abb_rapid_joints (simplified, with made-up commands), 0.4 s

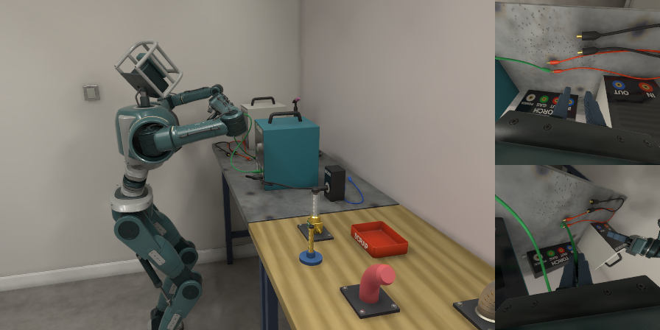R joints 100 16 -82 111 66 -59 80, 428 136 1123, 45 65 -61, -54 75 39, 5. L joints 119 79 -105 104 94 -77 14, 482 399 1063, 41 -10 -91, 21 98 -2, 26. Torso joints 379. Base. Camera 93 -1645 1487, 21 93 -30, 97 -23 -3
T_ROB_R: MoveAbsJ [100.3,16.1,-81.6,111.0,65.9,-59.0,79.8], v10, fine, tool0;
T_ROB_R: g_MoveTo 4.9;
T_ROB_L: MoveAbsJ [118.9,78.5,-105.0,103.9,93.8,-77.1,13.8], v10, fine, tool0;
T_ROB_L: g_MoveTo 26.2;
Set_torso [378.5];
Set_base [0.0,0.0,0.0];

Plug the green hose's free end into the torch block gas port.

T_ROB_R: MoveAbsJ [84.6,23.0,-87.9,127.7,33.4,-56.1,94.1], v300, fine, tool0;
T_ROB_R: g_MoveTo 0.0;
T_ROB_L: MoveAbsJ [118.9,78.5,-105.0,103.9,93.7,-77.1,13.8], v10, fine, tool0;
Set_base [-0.1,0.0,0.0];
